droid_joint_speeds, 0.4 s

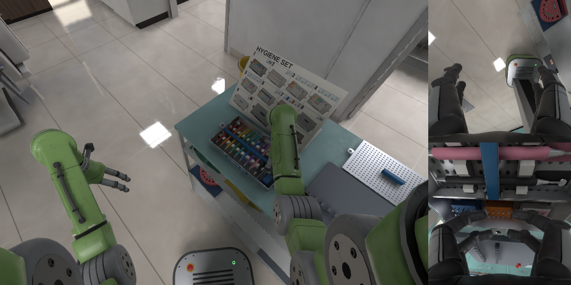R joints 9 -6 46 57 103 152 152, 423 -306 891, -32 -16 -93, 65 -76 -9, 38, tips 19 -27 131, 18 27 132, -18 20 130, -18 -20 130. L joints 25 -33 71 78 66 -155 131, 381 335 987, 0 0 -100, 0 -100 0, 126, tips 18 74 147, 18 -74 147, -18 -74 147, -18 74 147. Torso joints 807. Base. Head -6 57. Camera 102 -7 1640, 54 -5 -84, -10 -100 0

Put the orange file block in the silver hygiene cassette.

[0.00, 0.00, 0.00, 0.00, 0.00, 0.00, 0.00, 0.65, 0.000, -0.004, 0.000, 0.000, 0.006, -0.003, 0.000, 0.019, 0.003, 0.000, -0.019, 0.003, 0.00, 0.00, 0.00, 0.00, 0.00, 0.00, 0.00, 0.00, 0.000, 0.000, 0.000, 0.000, 0.000, 0.000, 0.000, 0.000, 0.000, 0.000, 0.000, 0.000, 0.000, 0.000, 0.000, 0.000, 0.00, 0.00]
